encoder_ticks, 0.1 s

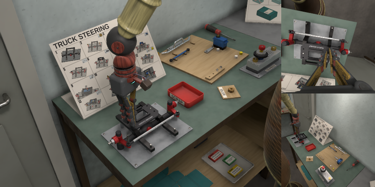R joints -47 31 37 80 2 32 27, 438 442 974, -2 1 -100, -30 95 2, 8. Torso joints 415. Base. Camera -200 773 1621, 68 -40 -61, -55 -83 -7
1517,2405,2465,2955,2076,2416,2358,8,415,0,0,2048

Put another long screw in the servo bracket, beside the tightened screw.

1518,2411,2466,2951,2079,2414,2353,7,415,0,0,2048
